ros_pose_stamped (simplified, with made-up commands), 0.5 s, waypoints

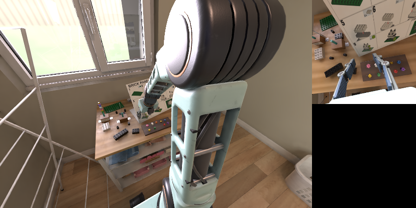R 504 -48 113, 46 3 -89, 6 -100 0, 66. Base. Camera -1 99 597, 72 -33 -60, -42 -91 0
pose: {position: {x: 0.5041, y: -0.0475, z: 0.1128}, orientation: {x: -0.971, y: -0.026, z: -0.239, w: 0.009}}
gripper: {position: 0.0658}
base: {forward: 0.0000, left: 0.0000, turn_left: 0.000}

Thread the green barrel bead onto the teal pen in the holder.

pose: {position: {x: 0.4546, y: -0.0833, z: 0.0802}, orientation: {x: -0.952, y: -0.190, z: -0.234, w: 0.048}}
gripper: {position: 0.0195}
base: {forward: -0.0001, left: 0.0000, turn_left: 0.000}
